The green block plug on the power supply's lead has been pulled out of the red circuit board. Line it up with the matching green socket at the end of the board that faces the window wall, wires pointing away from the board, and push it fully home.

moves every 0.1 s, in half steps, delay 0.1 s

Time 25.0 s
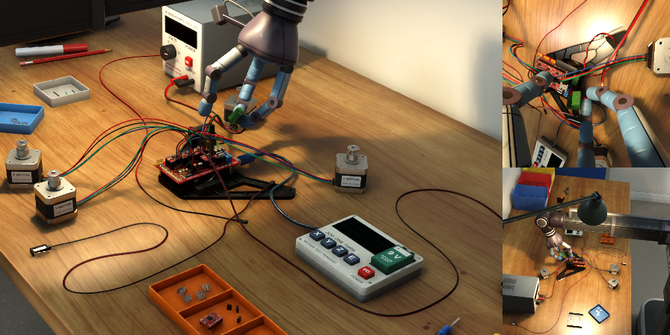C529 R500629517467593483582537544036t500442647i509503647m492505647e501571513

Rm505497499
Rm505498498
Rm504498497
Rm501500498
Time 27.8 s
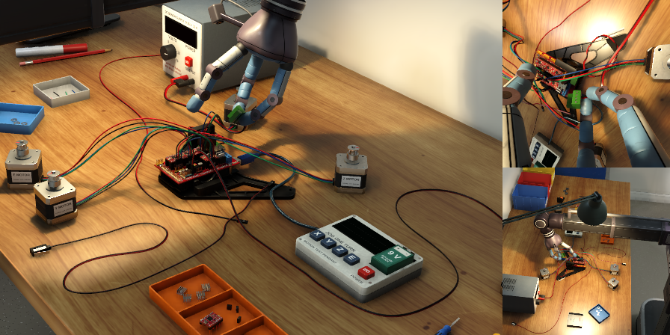C529 R500628519468593480579538549049t500420646i509504647m492505647e500571515

Rm502499499
Rm503498498
Rm504498497
R500502500m504497496
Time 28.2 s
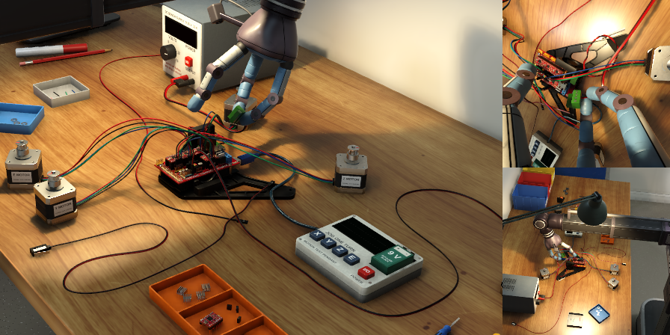C529 R500628519468593479578538550049t500420646i509504647m493504647e500571516

Rm502499498
R500504500m501500500
R500506498m500500501
R500508498
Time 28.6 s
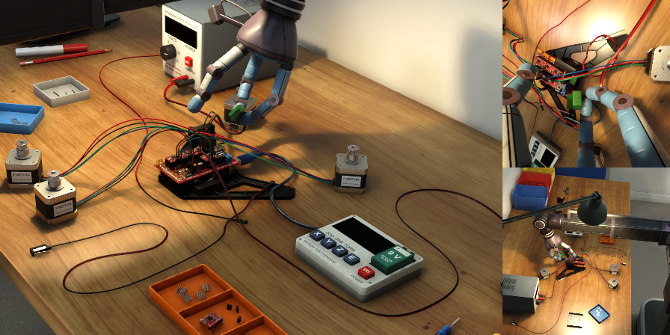C529 R500629519468593479578538550049t500420646i509503647m492504646e500572516

R500510498
R500510500m503499499
R500510500m504498498
R500510500m505497497
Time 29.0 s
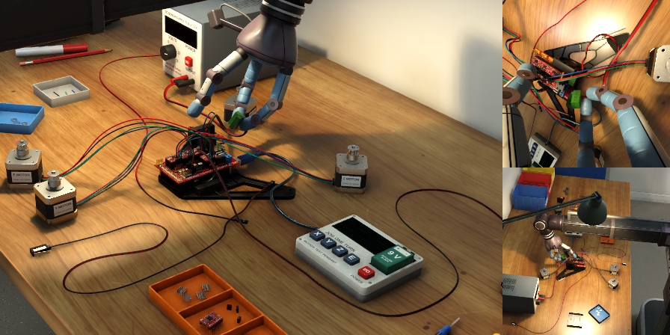C529 R500631519468593479578538550049t500420646i509504647m492505647e500573516

R500512500m502499498
R500512500m501500499
R500512500
R500510500m501500500
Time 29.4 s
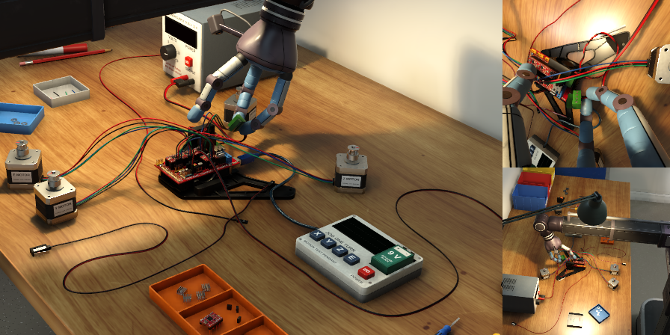C529 R500633519468593479578538550049t500420646i509504647m492504647e500575516

R500508500
R500506500
R500504500
hold
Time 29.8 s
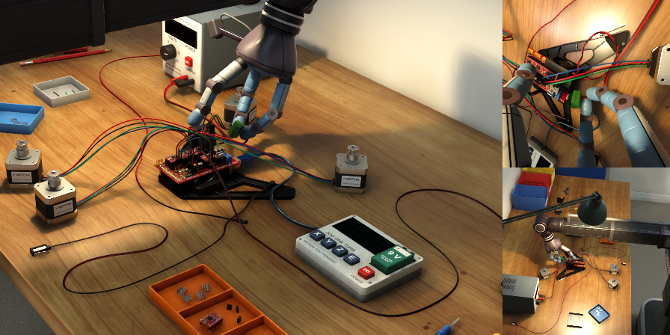C529 R500634519468593479578538550050t500420646i509504647m492505647e500577516

R500502500
hold
hold
hold
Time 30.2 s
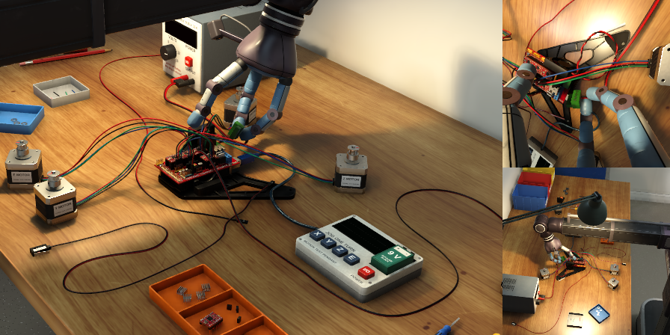C529 R500634519468593479578538550050t500420646i509504647m492505647e500577516

hold
R500496498
R500486498e500486498
R500476498e500476498
R500476500e500476498
hold
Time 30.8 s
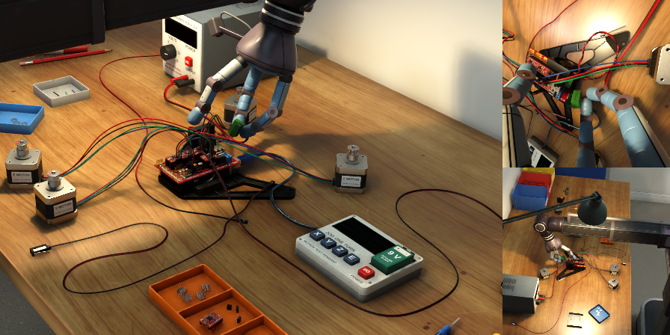C529 R500633519468593479578538550050t500420646i509504647m492505647e500576516

hold
hold
R500500500500486500500
R502500500500472500500
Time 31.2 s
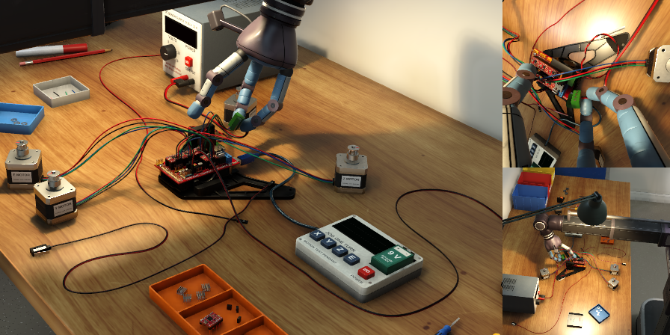C529 R500631519468593479578538550050t500420646i509504647m492505647e500574516

R502500500502462500500
R502500500500460500500
R502500500500458500500
R502500502500458500500
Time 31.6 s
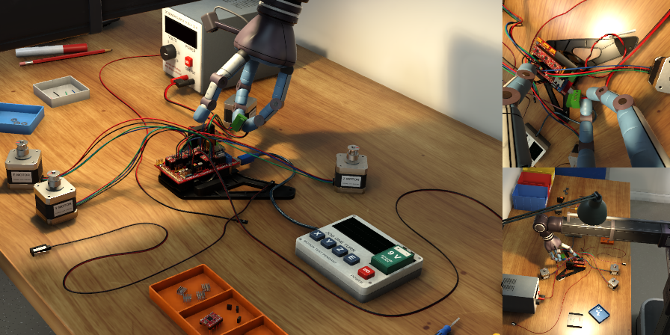C529 R501631519473593474568538563050t500420646i509504647m492505647e498574518

R502500500500458500500
R502500500500460500500
R502500500500460500500
R502500500500462500500
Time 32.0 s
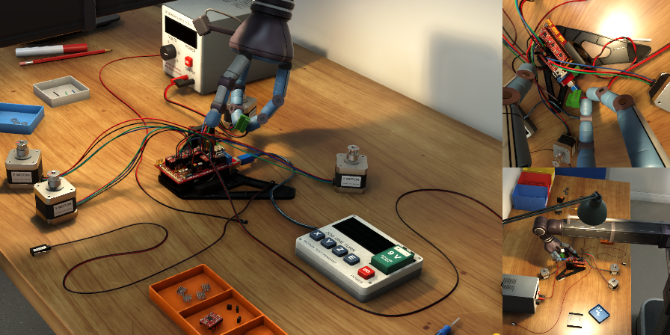C529 R501631518480593468550537578050t500420646i509504647m492505647e495574521

R500500500500472500500
hold
hold
hold
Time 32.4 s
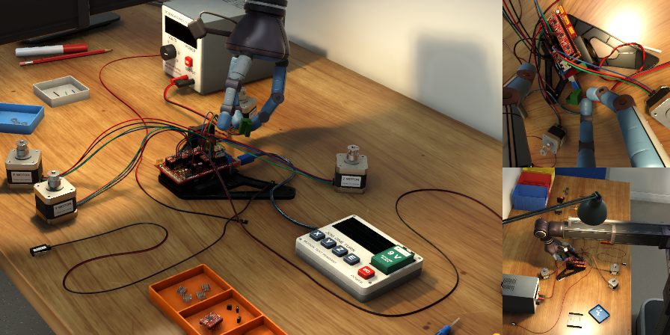C529 R502631518486593466535537586050t500420646i509504647m492505647e492574523

hold
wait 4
Rt500518502
Rt500531504
Rt500531503
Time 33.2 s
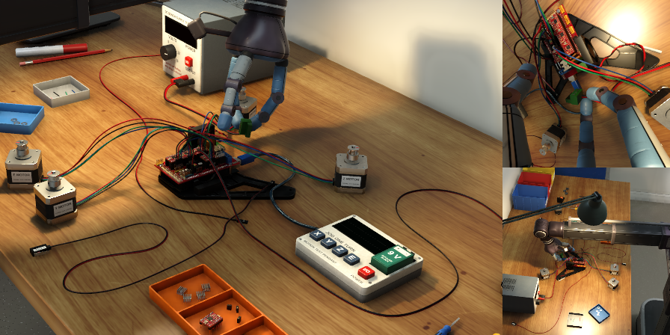C529 R502631518486593465535537586047t500424647i509504647m492505647e492574523

Rt500525499
Rt500517496
Rt500510497
hold
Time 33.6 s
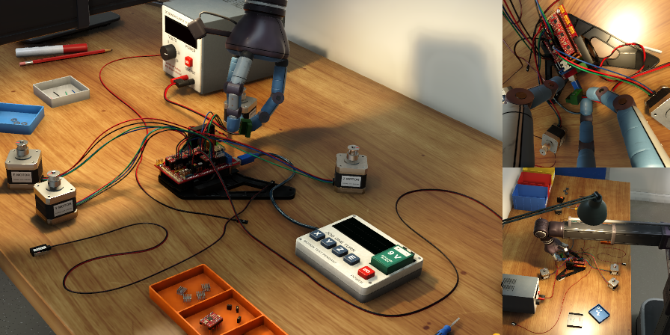C529 R502631518486593465535537586023t500460648i509504647m492505647e492574523

hold
hold
R505500505500494500500
R508500511500488500500
R510500515500482500500
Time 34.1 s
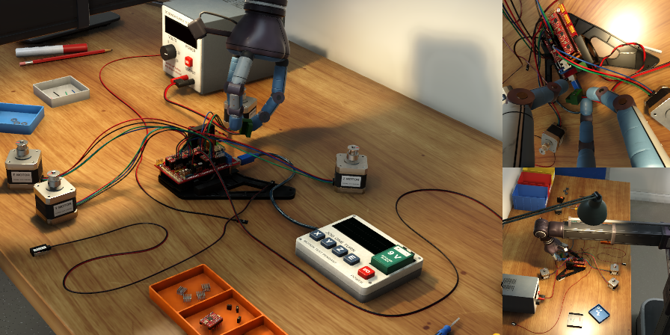C529 R502631519486593465533537587021t500464647i509504647m492505647e492574523

R510500515500482500500
R510498515500480500500
R510498515500482500500
R508500511
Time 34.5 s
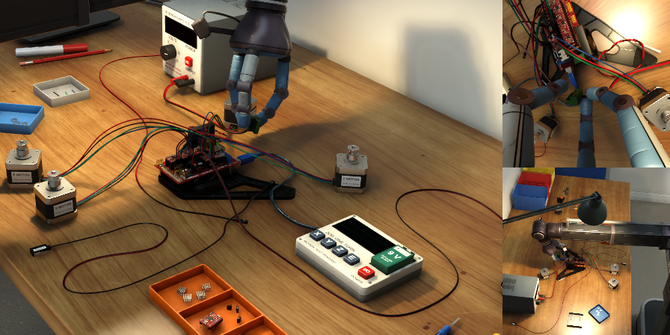C529 R504631521490593464523537590021t500464647i509504647m492505647e492574526

R505500505500494500500
hold
hold
hold
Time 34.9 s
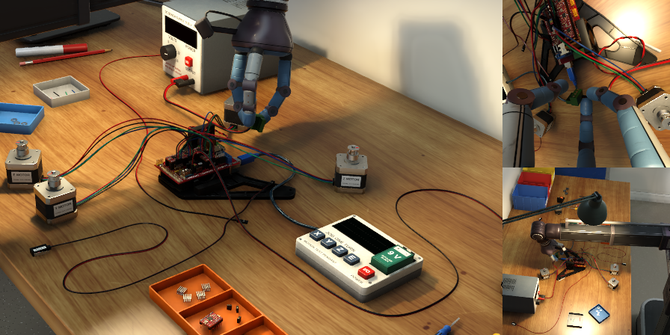C529 R505631522492593463519538591021t500464647i509504647m492505647e492574528

hold
R498500500
R498502500
R500504500
R500506500
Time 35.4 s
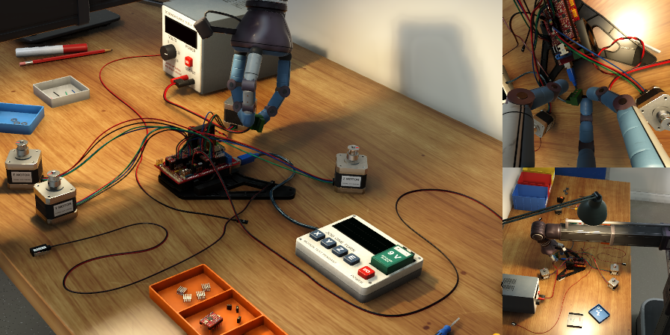C529 R505631522492593463520537591021t500464647i509504647m492505647e491574528

R500508500
R500508500
R500510500
R500510500
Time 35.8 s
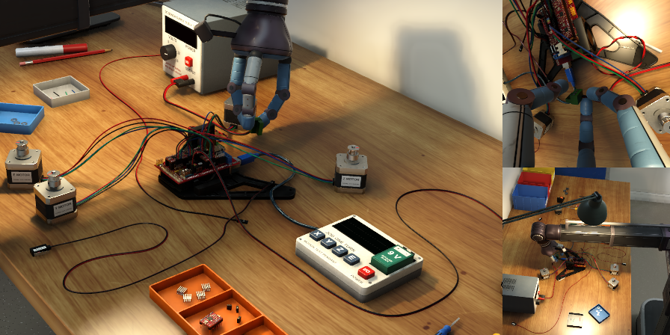C529 R505633522492593463520537591021t500464647i509504647m492505647e492575528

R500512498
R500512498
R500512500
R500512500
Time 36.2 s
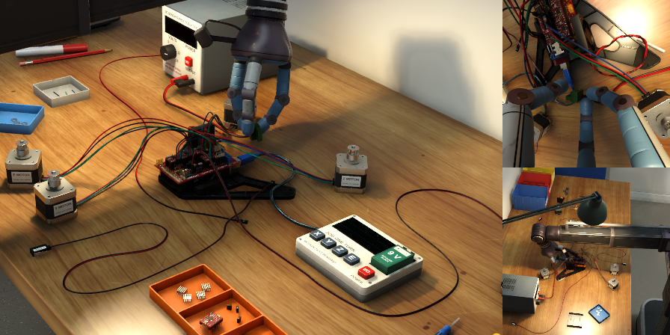C529 R505635522492593463520537591020t500464647i509504647m492505647e491577528

R500512500
R500510500
R500510500
R500508500
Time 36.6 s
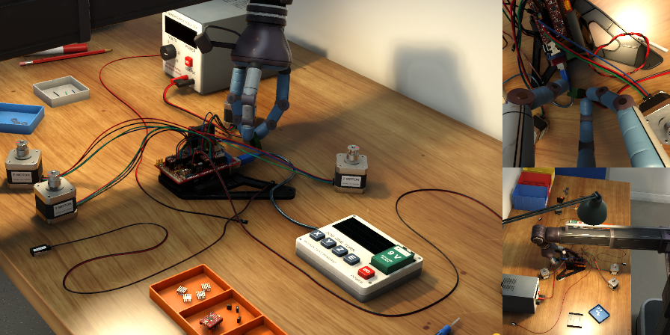C529 R505637522492593463520537591020t500464647i509504647m492505647e492579528

R500508500
hold
R500504500
hold
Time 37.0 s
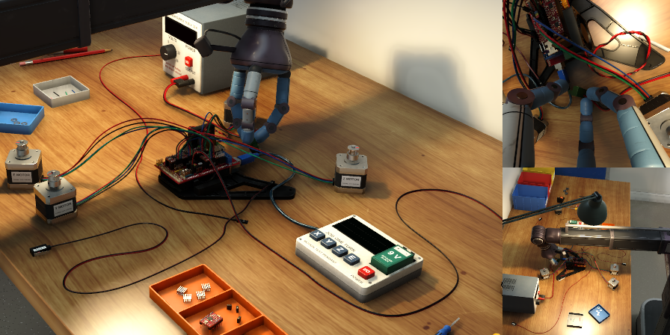C529 R505638522492593463520537591020t500464647i509504647m492505647e492581528

hold
hold
hold
hold
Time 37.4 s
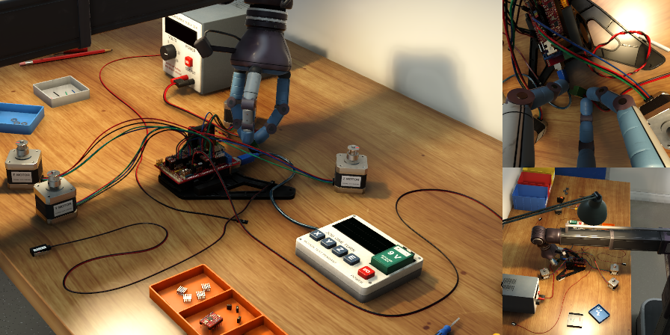C529 R505638522492593463520537591020t500464647i509504647m492505647e492581528

R500492498e498492500
R500482498e498482500
R500472500e498474500
R500476500e498478500
hold
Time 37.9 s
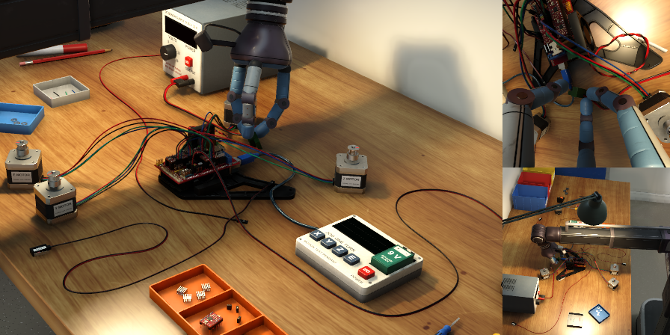C529 R505635522492593463520537591020t500464647i509504647m492505647e492579528

hold
hold
R507500503500506500500
R511500506500514498500
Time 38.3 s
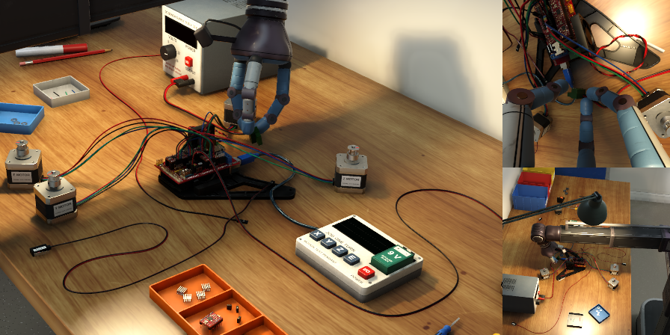C529 R505634522492593463520537591020t500464647i509504647m492505647e492577528

R518500509500520498500
R518500511500524500500
R518500509500526500500
R517500507500528500500m501499499
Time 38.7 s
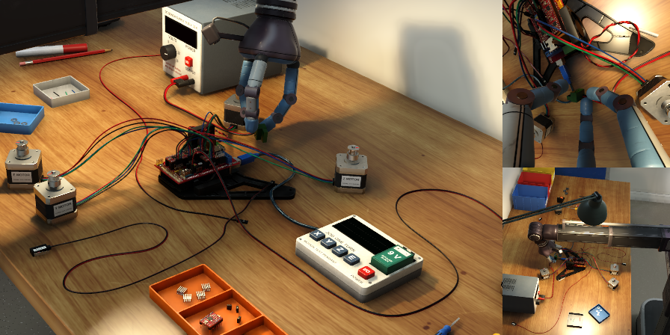C529 R507634524488593465530537588020t500464647i509504647m492505647e495577529

R515500508500528500500m502498499
R515500508500530500500m503497498
R515500508500530500500
R513500506500532500500m503497498
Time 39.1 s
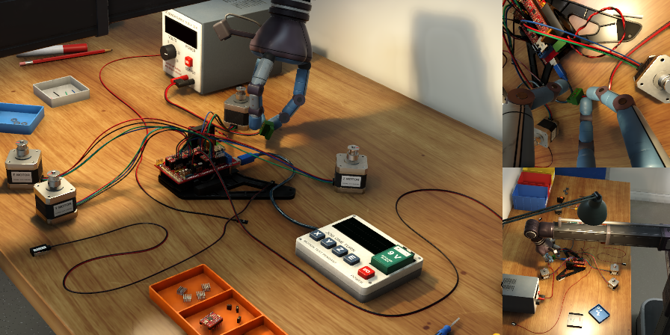C529 R510634526482593467545537581020t500464647i509504648m493504646e501577529

R513500504500534500500m503498499
R513500504500536500500
R513500504500538500500m501500500
R513500504500540500500m500501501
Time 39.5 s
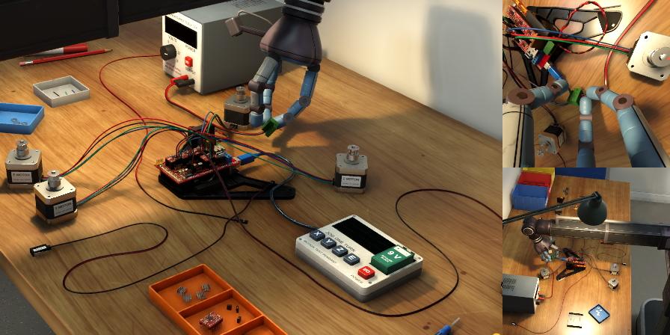C529 R512634527476593471561537570019t500464647i510503648m494503646e507577528

R513500504500542500500m499501501
R511500502500542500500m499502501
R508500501500530500500m499501500
Rm500500499
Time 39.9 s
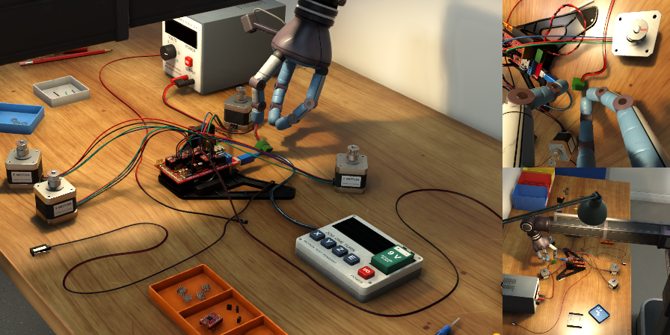C529 R514634528469593479577537552019t500464647i508504647m493505647e513577525

hold
hold
Rt500489500
Rt500478500
hold
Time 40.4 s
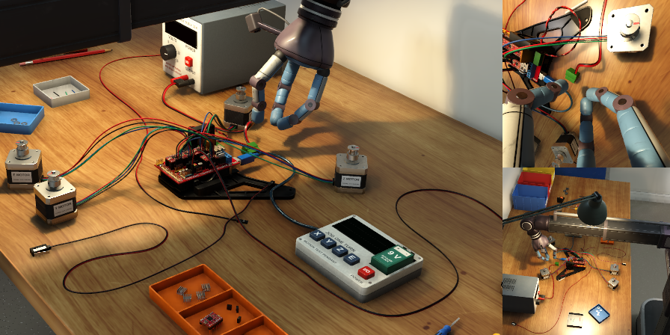C529 R514634528469593479578537550021t500462647i508504647m493505647e514577525

hold
hold
hold
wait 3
R493508497507498491500
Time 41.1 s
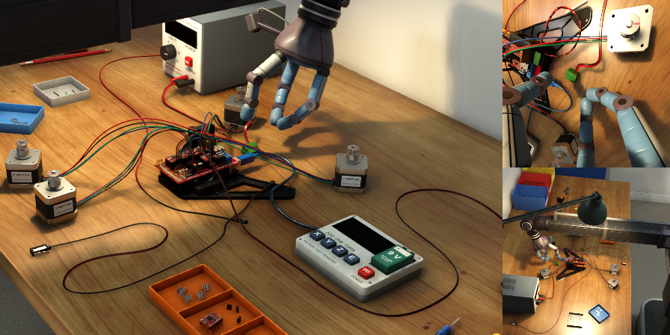C529 R514634528469593479578537550034t500443647i508504647m493505647e514577525

R487516494513498482500
R482518491518498473500
R485518492520498470500
R491514495520498470500
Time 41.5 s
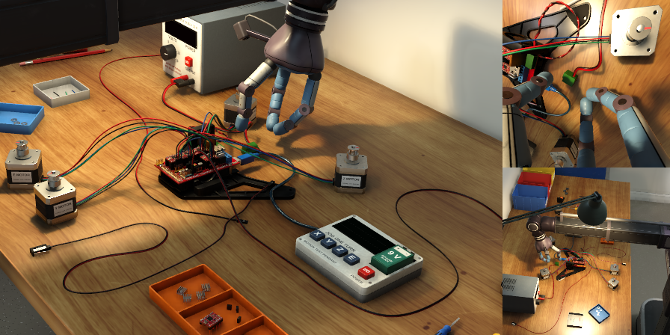C529 R512637527479597486581525553034t500443647i508504647m493505647e507577521

R493510497520496470500
R493506497520496470500
R493502497520496470500
R491498495520498470500
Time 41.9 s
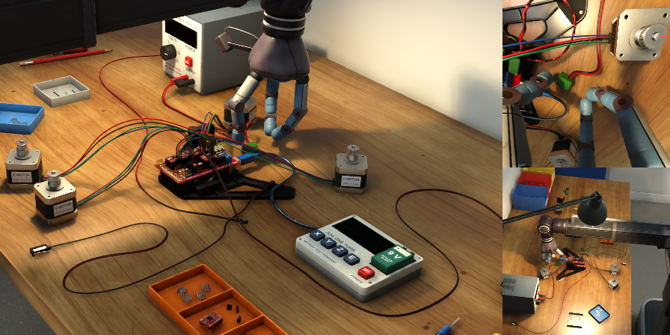C529 R512639527497600497582504557034t500442647i508504647m493505647e496577513

R491496495520498472500
R491492495520498472500
R493490497520496472500
R496490499
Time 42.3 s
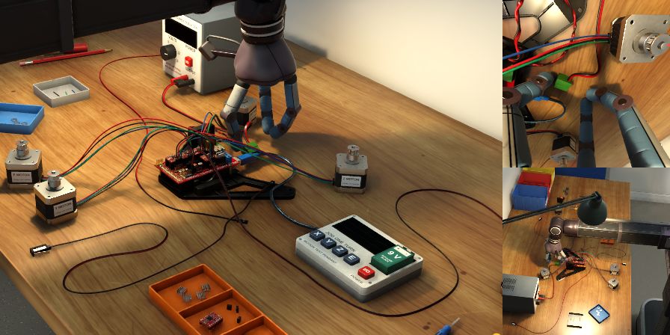C529 R511638526513599509581484557034t500442647i508504647m493505647e485577506

R498494498
hold
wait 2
R498504500
R498510500
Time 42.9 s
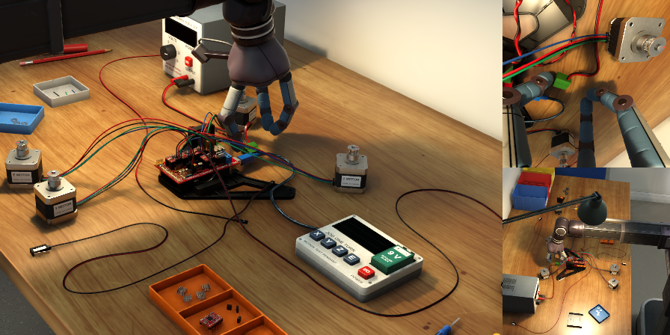C529 R511637526519597514579477557034t500442647i508504647m493505647e480577502

R498514500
R500512500
hold
hold
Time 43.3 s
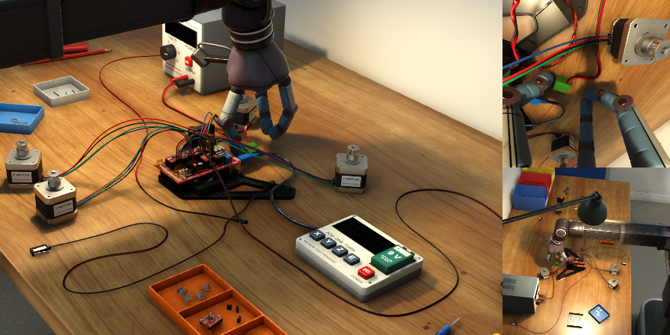C529 R511639526519597514579477557034t500442647i508504647m493505647e479579502

hold
R505498503
R511498508
R516500512
R521500515
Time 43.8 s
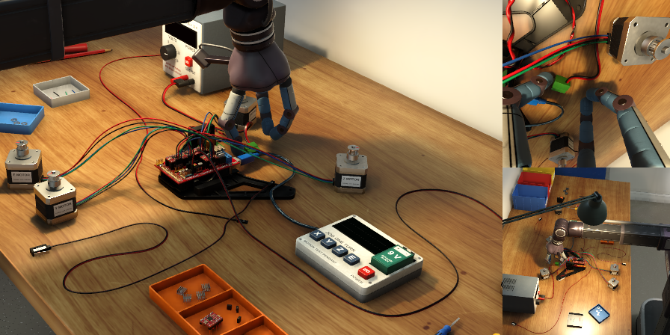C529 R511639527519597514579477557034t500442647i508504647m493505647e480579503

R521500515
R523498517
R521498515
R519498515
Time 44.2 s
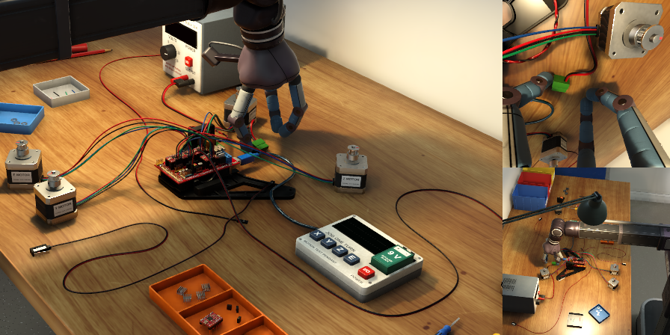C529 R515639530519597514579477557034t500442647i508504647m493505647e484579505

R514500512
R511500508
R507500505
R504500501502500498500
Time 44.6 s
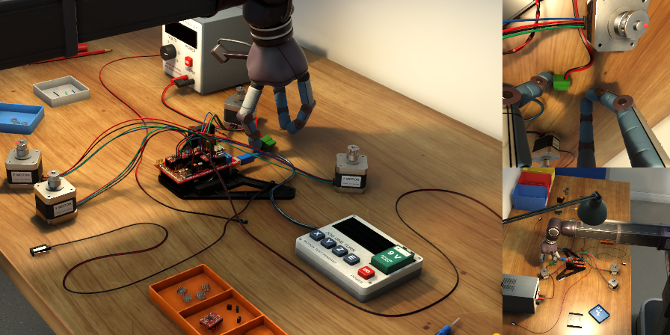C529 R518639532519597514579477557034t500442647i508504647m493505647e487579508

hold
R500500500
R500500500500500500500
hold
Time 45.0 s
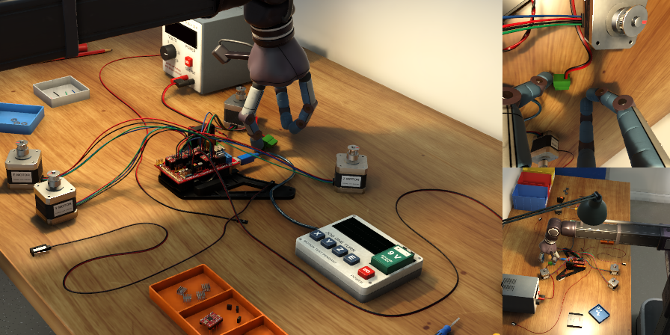C529 R518639532520597514578476557034t500442647i508504647m493505647e487579507

R503500504
R505500507
R508500511
R510500511
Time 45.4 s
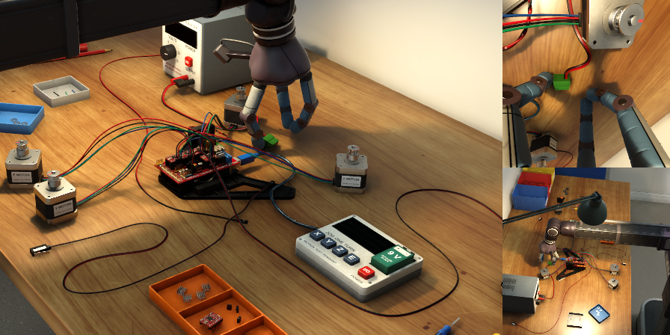C529 R519639533519597514579476557034t500442647i508504647m493505647e487579508

R508500509
R507500507500500502500
R505504503498504511500
R506508499493506521500
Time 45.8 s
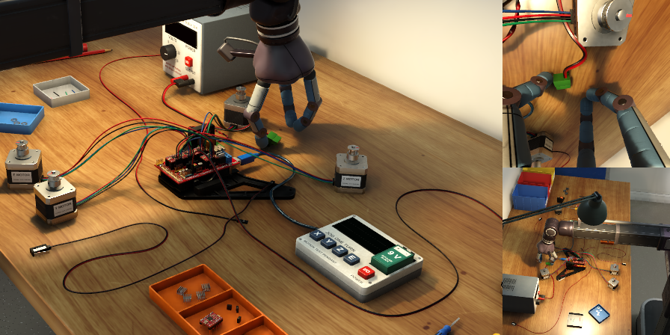C529 R520639534519597514579476557034t500442647i508504647m493505647e489579510

R507508495492510528500
R509506492491514532500
R509504491491518532500
R507500493491520532500
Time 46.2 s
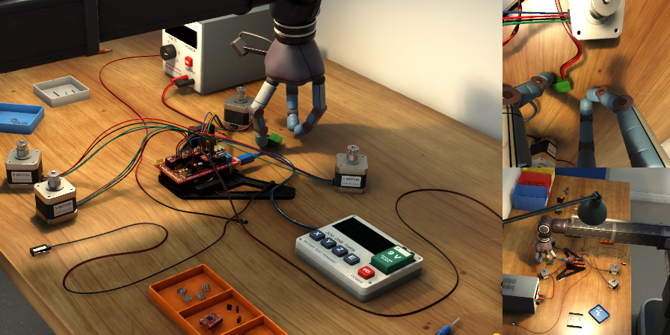C529 R521640533504600509585492552034t500442647i508504647m493505647e497579512

R505498491491524532500
R505494491491528534500
R502490489493532534500
R502488489493536534500
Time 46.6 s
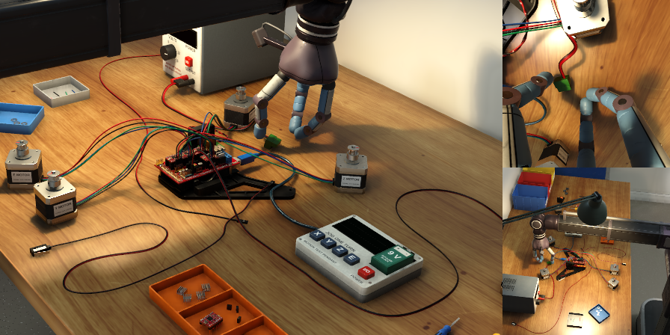C529 R521640532485599504591512539034t500442647i508504647m493505647e509579514

R498484490495536531500
R496482490495536531500
R494480491495534529500
R492480491497532529500
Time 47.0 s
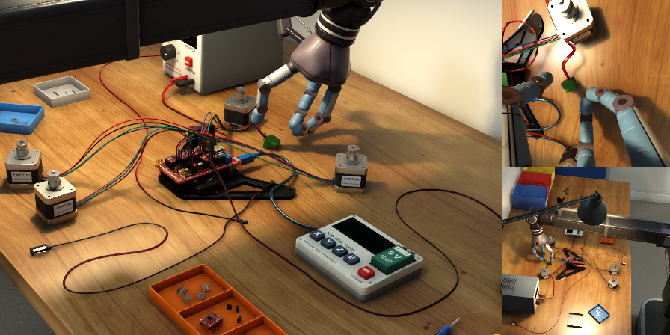C529 R520637530468595506593531518034t500442647i508504647m493505647e518579513

R489478494496530527500
R489478496496530527500
R487476496496530527500
R487474496498530527500
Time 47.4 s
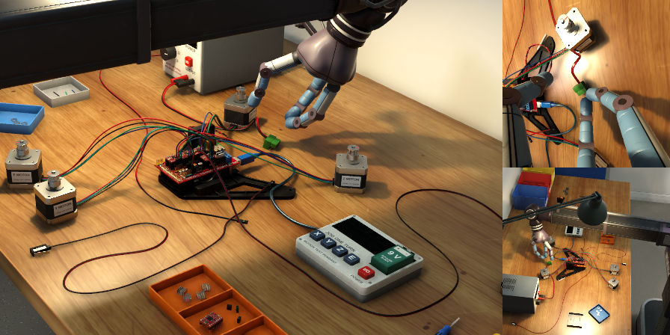C529 R518634529455588511589546500034t500442647i508504647m493505647e524579510

R483474497498528527500
R482472499498528525500
R482472501498526525500
R482472501498526523500
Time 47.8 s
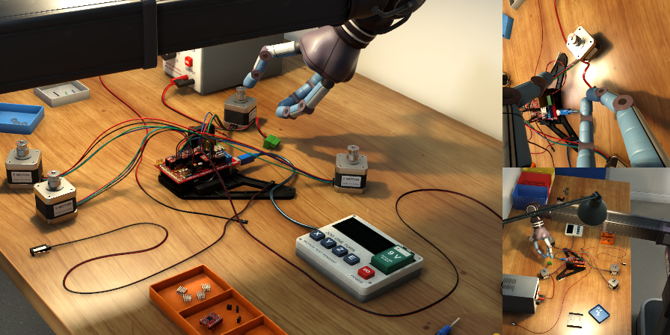C529 R515629529444581518580559484034t500442647i508504647m493505647e528579505

R480472501498524523500
R478472504497522521500
R485480505498516514500
hold
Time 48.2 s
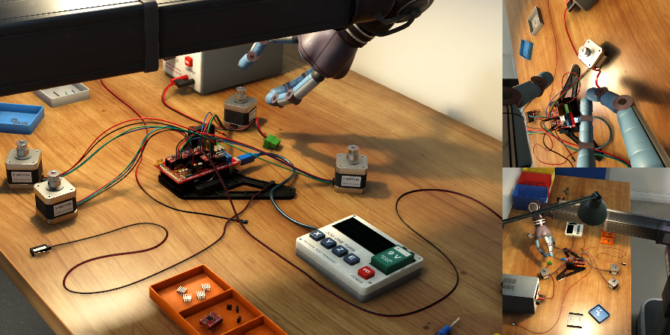C529 R512624530437573526568568473034t500442647i508504647m493505647e529579502

R498496500
hold
hold
Rt500523500i508505500m491505500
Rt500524500
